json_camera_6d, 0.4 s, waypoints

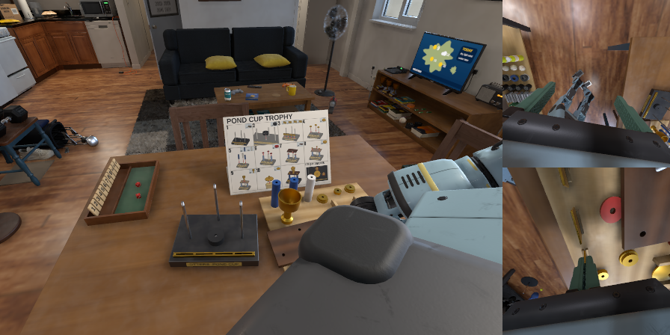R 296 266 661, 20 75 62, -23 -58 78, 2. L -351 238 41, -1 81 59, 7 -59 80, 110. Base. Head -46 37. Camera 1415, 0 -80 -60
{"right": {"position": [0.296, 0.266, 0.661], "rotation": [-0.951, 0.304, -0.058, -0.234, -0.582, 0.779], "gripper": 0.002}, "left": {"position": [-0.351, 0.238, 0.041], "rotation": [-0.997, -0.050, 0.056, 0.074, -0.590, 0.804], "gripper": 0.110}, "base": [0.000, 0.000, 0.000], "head": [-0.800, 0.641]}

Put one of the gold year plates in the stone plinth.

{"right": {"position": [0.217, 0.232, 0.628], "rotation": [-0.953, 0.301, -0.021, -0.202, -0.585, 0.786], "gripper": 0.000}, "left": {"position": [-0.351, 0.238, 0.041], "rotation": [-0.997, -0.050, 0.056, 0.074, -0.591, 0.803], "gripper": 0.110}, "base": [0.000, 0.000, 0.000], "head": [-0.800, 0.641]}
